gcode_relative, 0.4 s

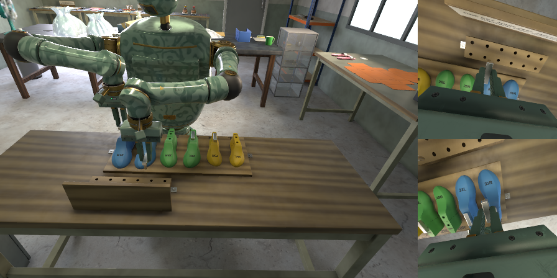R 412 -133 159, 0 0 -100, 0 -100 0, 13. L 562 -18 128, 1 0 -100, 0 -100 0, 13. Base. Camera 1116 157 590, -82 3 -57, 1 100 5

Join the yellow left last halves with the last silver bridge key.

T1 G91 G1 X-14.2 Y49.3 Z-0.1 A0.0 B0.0 C0.0 S0.0
T2 G91 G1 X-61.5 Y101.0 Z5.0 A0.0 B0.0 C0.0 S0.0
